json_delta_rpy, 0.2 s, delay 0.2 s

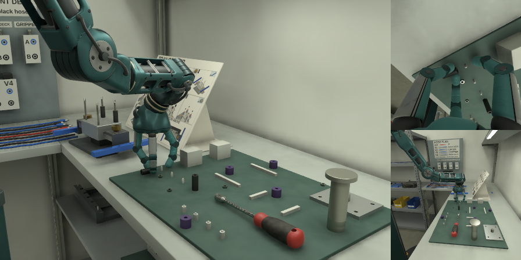R 475 -98 25, 0 0 -100, -19 -98 0, 33, tips 0 -13 154, 39 22 152, -15 8 152. Base. Camera -393 -400 361, 94 21 -26, 22 -98 0

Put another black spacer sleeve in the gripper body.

{"arm": {"position": {"x": 0.2, "y": 0.4, "z": 8.8}, "grip": 0.12}}
